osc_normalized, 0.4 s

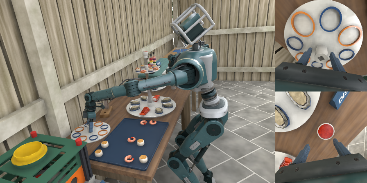R 276 -377 869, 1 2 -100, -70 -71 -2, 78. L 628 423 810, 15 14 -98, -71 71 -1, 60. Base. Camera -142 1332 1446, 39 -85 -35, -92 -38 -10

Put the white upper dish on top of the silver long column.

[0.000, 0.000, 0.000, 0.000, 0.000, 0.000, -0.42, -0.001, 0.000, -0.002, 0.000, 0.000, 0.000, 0.82, 0.000, 0.000, 0.000]
